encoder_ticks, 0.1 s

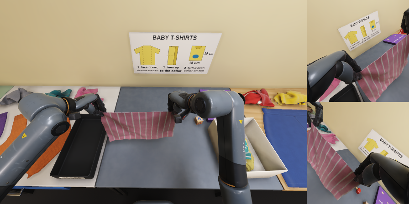R joints 3 4 -3 133 -161 91 172, 468 -78 306, 11 11 -99, 92 36 15, 0, tips 14 41 123, 24 49 124, 6 52 126, -13 48 121. L joints -11 50 -2 142 47 -64 31, 464 216 299, 7 -30 -95, -97 22 -14, 0, tips 14 -41 123, 24 -49 124, 6 -49 125, -13 -48 121. Torso joints 776. Base. Head 0 49. Camera 128 0 748, 66 0 -75, 0 -100 0
2078,2093,2018,3559,211,3083,4005,0,14,41,123,24,49,124,6,52,126,-13,48,121,1921,2620,2023,3661,2577,1320,2395,0,14,-41,123,24,-49,124,6,-49,125,-13,-48,121,776,0,0,2048,2049,2602

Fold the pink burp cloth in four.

2064,2078,2016,3565,193,3081,4007,0,21,74,106,22,28,114,6,39,119,-13,48,121,1918,2622,2025,3668,2571,1315,2400,0,21,-74,107,22,-29,114,6,-38,119,-13,-48,121,775,0,0,2048,2048,2602
